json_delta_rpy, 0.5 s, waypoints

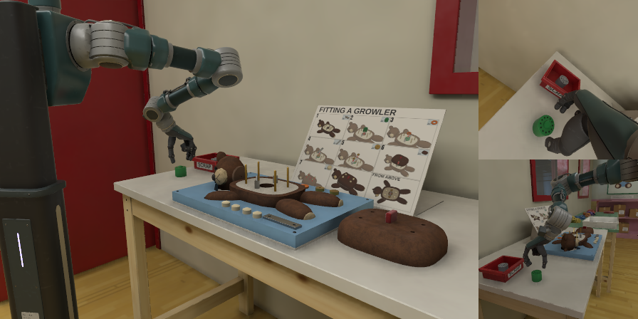R 465 -214 37, -1 0 -100, 76 -65 0, 56, tips 15 11 125, 24 82 126, 7 83 125, -10 40 66, -21 39 60. Base. Camera -864 -623 308, 97 13 -20, 13 -99 -2

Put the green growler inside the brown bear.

{"arm": {"position": {"x": 2.4, "y": 6.9, "z": -33.9}, "thumb": {"thumb_x": 0.1, "thumb_y": 0.1, "thumb_z": 0.0}, "index": {"index_x": 0.0, "index_y": 0.2, "index_z": 0.0}, "middle": {"middle_x": 0.0, "middle_y": 0.1, "middle_z": 0.0}, "ring": {"ring_x": 0.0, "ring_y": 0.0, "ring_z": -0.2}, "little": {"little_x": 0.2, "little_y": 0.0, "little_z": 0.1}}, "base": {"forward": -0.1, "left": -0.1, "turn_left": 0.0}}
